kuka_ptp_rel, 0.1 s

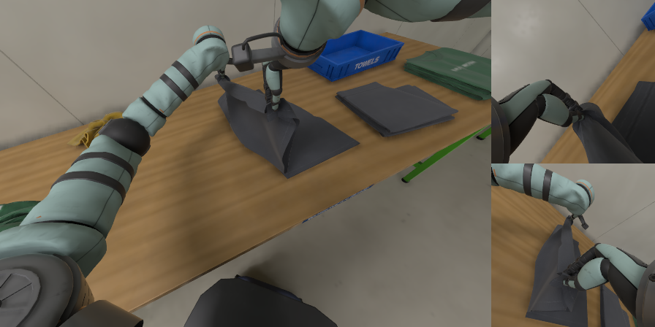R joints 134 41 -83 98 -116 81 -137, 511 79 236, 0 0 -100, 90 44 0, 1, tips 11 29 105, 18 42 105, 1 44 106. L joints 81 49 -36 73 47 -92 84, 770 312 157, 34 17 -93, -83 -42 -38, 0, tips 13 -30 105, 17 -41 105, 4 -39 105. Torso joints 134. Base. Head 18 38. Camera 219 28 430, 55 24 -80, 30 -95 -8

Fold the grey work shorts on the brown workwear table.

R: PTP_REL {A1 0.34, A2 -0.67, A3 0.02, A4 0.01, A5 -0.15, A6 0.35, A7 0.79}
R: GRIP(0.0)
L: PTP_REL {A1 -0.56, A2 0.72, A3 0.25, A4 0.96, A5 0.49, A6 0.11, A7 -0.49}
SET_base({forward 4.9, left -5.1, turn_left 0.29})
